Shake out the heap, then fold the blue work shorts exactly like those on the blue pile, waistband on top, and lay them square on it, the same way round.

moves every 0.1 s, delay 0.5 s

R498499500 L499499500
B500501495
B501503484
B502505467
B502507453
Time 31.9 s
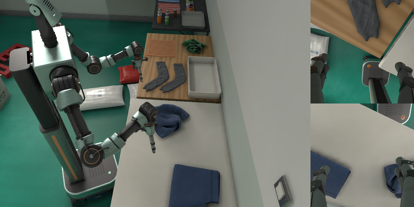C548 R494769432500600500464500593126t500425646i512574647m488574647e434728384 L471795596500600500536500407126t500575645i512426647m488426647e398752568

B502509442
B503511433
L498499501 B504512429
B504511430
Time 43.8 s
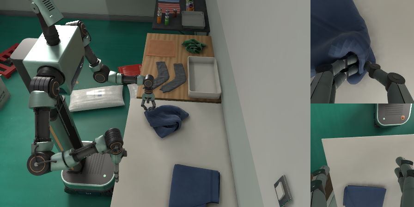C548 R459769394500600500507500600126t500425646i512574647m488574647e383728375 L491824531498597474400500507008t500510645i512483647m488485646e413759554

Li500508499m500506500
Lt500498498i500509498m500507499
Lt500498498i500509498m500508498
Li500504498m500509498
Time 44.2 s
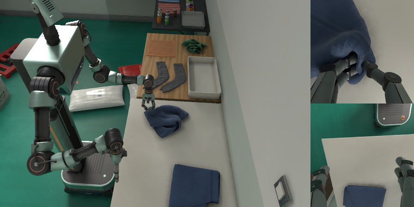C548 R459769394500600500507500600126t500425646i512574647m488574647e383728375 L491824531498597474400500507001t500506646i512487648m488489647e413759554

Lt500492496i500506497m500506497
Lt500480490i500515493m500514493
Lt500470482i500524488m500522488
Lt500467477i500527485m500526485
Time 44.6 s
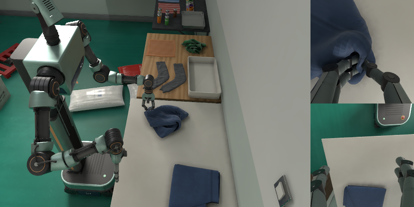C548 R459769394500600500507500600126t500425646i512574647m488574647e383728375 L491824531498597474400500507000t500507647i512490648m488491648e413759554

Lt500468478
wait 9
L498499501
hold
hold
L499499501
hold
L500498501
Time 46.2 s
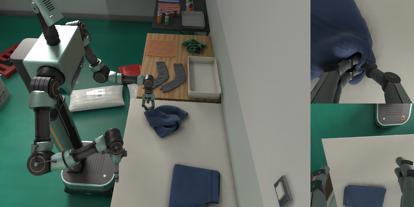C548 R459769394500600500507500600126t500425646i512574647m488574647e383728375 L491824531498597474400500507000t500505646i512492647m488494647e413759554

L501492500499500499500
L502484499499499498500
L502480499498499498500
L503479498498499498500
L503480498498499498500
L504479497497500498500
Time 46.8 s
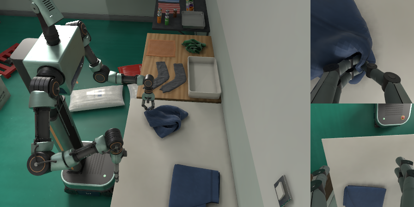C548 R459769394500600500507500600126t500425646i512574647m488574647e383728375 L491824531498597474400500507000t500505646i512492647m488494647e413759554

L504478498497500498500
L504477498498499497500
L504477498498499497500
L504477497497499498500
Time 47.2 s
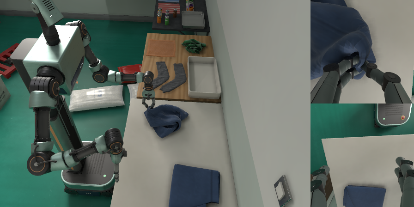C548 R458769394500600500507500600126t500425646i512574647m488574647e383728375 L492816530502596472400503505000t500505646i512492647m488494647e412759554

L505475497497499498500
L505475498497499497500
L505474497496498497500
L505473497495497497500
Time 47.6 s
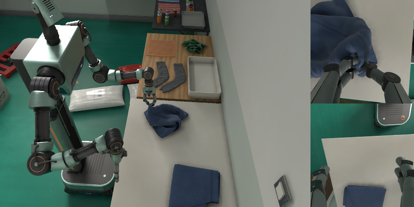C548 R459769394500600500507500600126t500425646i512574647m488574647e383728375 L495806529505595469400507504000t500505646i512492647m488494647e412759554

L506472497494496497500
L507472496494496497500
L507472496494496497500
L507470496493496497500
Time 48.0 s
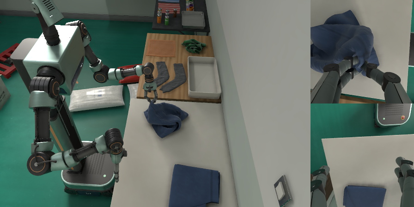C548 R459769394500600500507500600126t500425646i512574647m488574647e383728375 L497796527509593465401511502000t500505646i512492647m488494647e414758554

L508470496493495497500
L508471495493495497500
L508469494493495497500
L508468495493495497500
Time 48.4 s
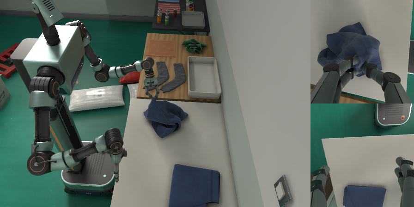C548 R459769394500600500507500600126t500425646i512574647m488574647e383728375 L500785525516590458401515495000t500505646i512493647m488494647e415758555

L508469495493495497500
L509468495492495496500
L509468495492495496500
L508468495493495496500
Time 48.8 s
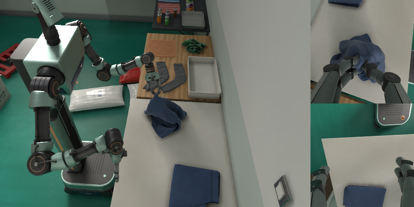C548 R459769394500600500507500600126t500425646i512574647m488574647e383728375 L504772523523584451403519487000t500505646i512493647m488494647e419757556

L507468495493495497500i500525486
L507469494493495497500
L507469495493495496500
L506469495493496496500
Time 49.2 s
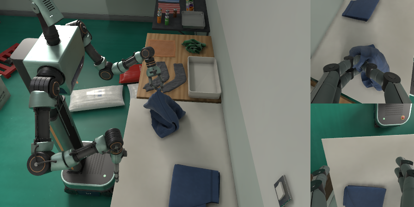C548 R459769394500600500507500600126t500425646i512574647m488574647e383728375 L509759520531577445405522477000t500505646i512493647m488494647e422755557

L505469496493497496500
L505470496493498496500
L505470496494498496500
L505471497494498496500
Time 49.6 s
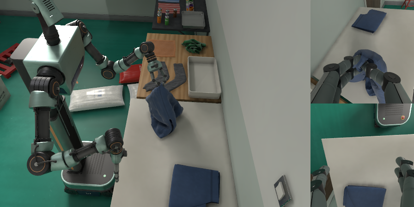C548 R459769394500600500507500600126t500425646i512574647m488574647e383728375 L513745517539570440408523468000t500505646i512493647m488494647e426753556

L504471496494498496500
L504473497494498496500
L504473497495498496500
L503474497495499496500
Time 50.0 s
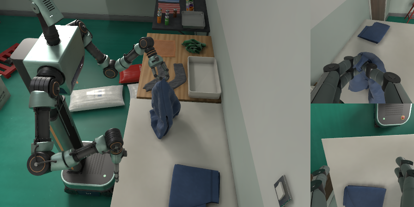C548 R459769394500600500507500600126t500425646i512574647m488574647e383728375 L516733515545562436411525462000t500505646i512493647m488494647e430751556

L503474497495499496500
L503475497495498496500
L502476497495498497500
L502477498495499497500
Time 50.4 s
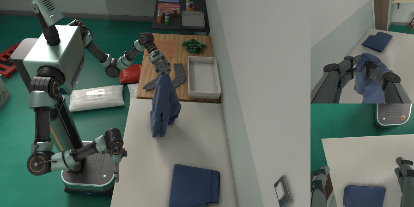C548 R459769394500600500507500600126t500425646i512574647m488574647e383728375 L518721513550554432414527457000t500504646i512493647m488494647e434748556

L502478498495499497500
L502479498496498497500
L502479498496498497500
L502478498496499497500
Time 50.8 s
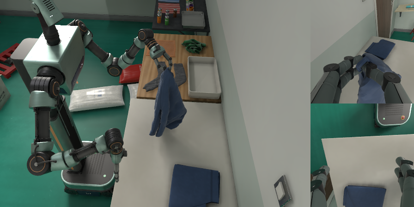C548 R459769394500600500507500600126t500425646i512574647m488574647e383728375 L520711511555547430416528453000t500504646i512493647m488494647e438745555

L501479498496499497500
L501480498496499497500
L500487500497499498500
L499494501
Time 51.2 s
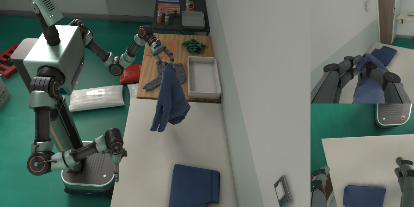C548 R459769394500600500507500600126t500425646i512574647m488574647e383728375 L522702509558540429418529450000t500504646i512493647m488494647e441742554

hold
hold
hold
hold
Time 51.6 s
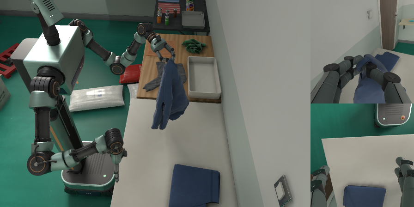C548 R459769394500600500507500600126t500425646i512574647m488574647e383728375 L523693508560534428420529447000t500504646i512493647m488494647e443740552

L498498501
hold
L498498502
hold
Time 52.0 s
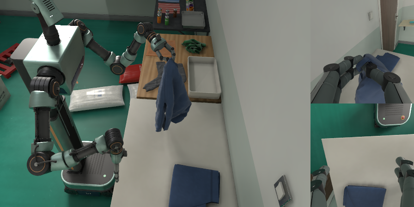C548 R459769394500600500507500600126t500425646i512574647m488574647e383728375 L523693508561533428421529447000t500504646i512493647m488494647e444739552

hold
hold
hold
hold
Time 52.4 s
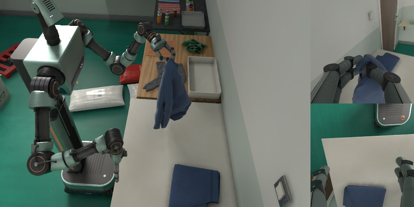C548 R459769394500600500507500600126t500425646i512574647m488574647e383728375 L523693508561533428421529447000t500504646i512493647m488494647e444739552

hold
hold
hold
hold
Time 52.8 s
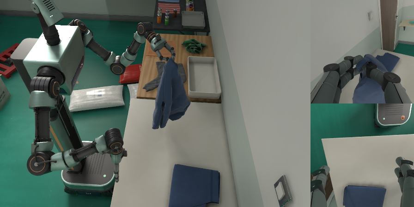C548 R459769394500600500507500600126t500425646i512574647m488574647e383728375 L523693508561533428421529447000t500504646i512493647m488494647e444739552

hold
hold
hold
hold
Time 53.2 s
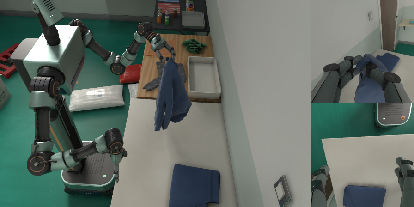C548 R459769394500600500507500600126t500425646i512574647m488574647e383728375 L523693508561533428421529447000t500504646i512493647m488494647e444739552

hold
hold
hold
hold
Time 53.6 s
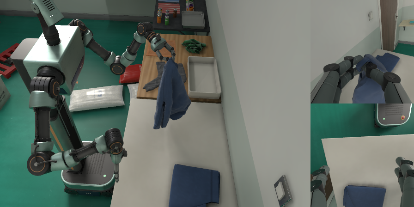C548 R459769394500600500507500600126t500425646i512574647m488574647e383728375 L523693508561533428421529447000t500504646i512493647m488494647e444739552

hold
hold
hold
hold
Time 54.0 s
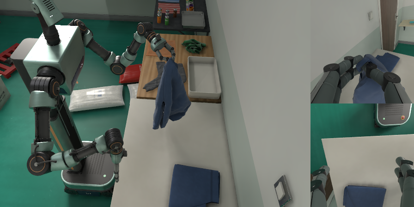C548 R459769394500600500507500600126t500425646i512574647m488574647e383728375 L523693508561533428421529447000t500504646i512493647m488494647e444739552

hold
hold
hold
hold
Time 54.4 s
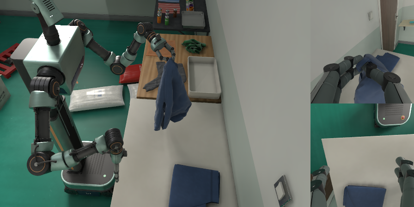C548 R459769394500600500507500600126t500425646i512574647m488574647e383728375 L523693508561533428421529447000t500504646i512493647m488494647e444739552

hold
hold
hold
hold
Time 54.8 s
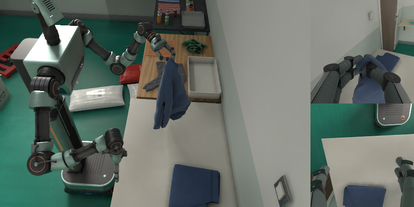C548 R459769394500600500507500600126t500425646i512574647m488574647e383728375 L523693508561533428421529447000t500504646i512493647m488494647e444739552

hold
hold
hold
hold
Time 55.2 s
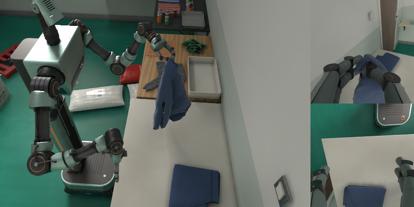C548 R459769394500600500507500600126t500425646i512574647m488574647e383728375 L523693508561533428421529447000t500504646i512493647m488494647e444739552

hold
hold
hold
hold
